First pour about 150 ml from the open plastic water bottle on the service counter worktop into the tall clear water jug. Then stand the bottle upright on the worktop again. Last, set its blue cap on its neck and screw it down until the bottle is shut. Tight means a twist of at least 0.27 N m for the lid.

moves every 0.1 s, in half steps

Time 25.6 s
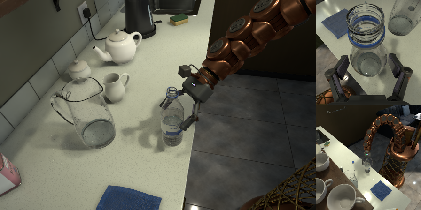C546 R508617350432560458447500585086e594536371

R555458540502496499500
R551458552505490497500
R535468561507482493494
R513482564511472488500
R494492565516464484492e421488513
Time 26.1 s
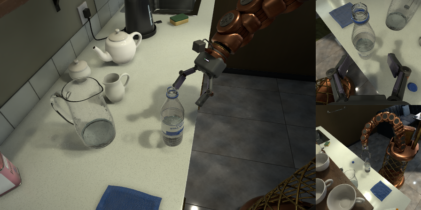C546 R519607365441566454437498578083e598527373

R484500557517460486500e409500512
R481504550515462487500
R478504549516464489496
R478508549519462489500
R481512550520460491500
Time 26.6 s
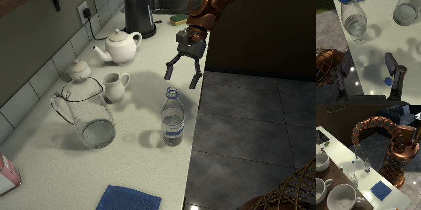C546 R515607379467580449414497551075e577531378

R483518549521456492496
R487526548524452496500
R489532547529448499496
R494538543529446504500
R494542541531446505496
